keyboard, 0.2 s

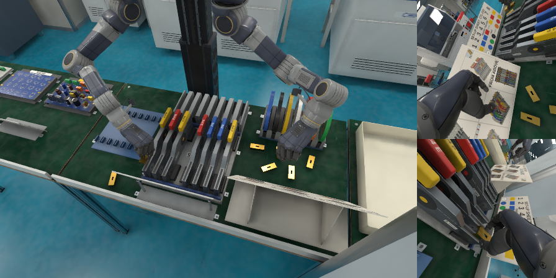R -300 791 515, -11 94 -33, 95 0 -31, 9, tips 15 30 124, 16 63 126, 7 45 63, -10 42 56, -22 41 52. L 219 713 443, 8 99 -15, 88 0 47, 17, tips 15 -24 124, 15 -69 125, 6 -43 74, -10 -40 66, -22 -39 60. Base. Camera 1716, -5 80 59, 100 7 0

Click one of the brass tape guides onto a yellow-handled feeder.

R> d5 f15 x9
